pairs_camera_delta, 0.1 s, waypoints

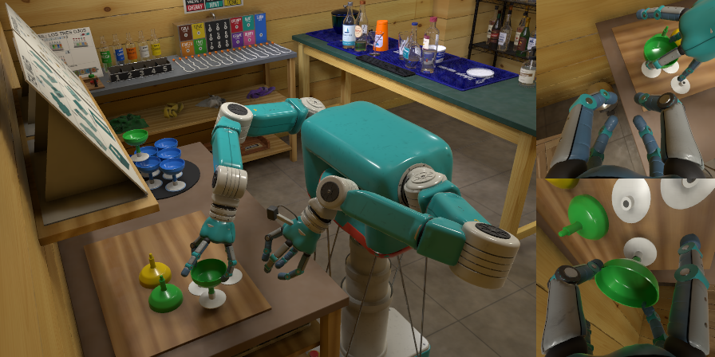R -136 215 1145, -23 97 11, 82 25 -51, 77, tips 0 -47 123, 88 0 116, 0 43 123, -88 0 115. L 14 188 1056, -60 74 31, -66 -67 33, 36, tips 0 25 123, 24 0 123, 0 -25 123, -24 0 123. Base. Camera 871, -5 -87 -49

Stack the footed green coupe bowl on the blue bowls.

R: position x=-9 y=-38 z=+28 rotation rx=-0.1 ry=-1.1 rz=-0.6 grip=-14 thumb thumb_x=+0 thumb_y=+11 thumb_z=-1 index index_x=-6 index_y=+0 index_z=+4 middle middle_x=+0 middle_y=-14 middle_z=-2 ring ring_x=+5 ring_y=+0 ring_z=+3 | L: position x=+0 y=+0 z=+0 rotation rx=+0.0 ry=-0.1 rz=+0.1 grip=-1 thumb thumb_x=+0 thumb_y=+0 thumb_z=+0 index index_x=+0 index_y=+0 index_z=+0 middle middle_x=+0 middle_y=+0 middle_z=+0 ring ring_x=+1 ring_y=+0 ring_z=+0 | base forward=-1 left=+0 turn_left=+0.0
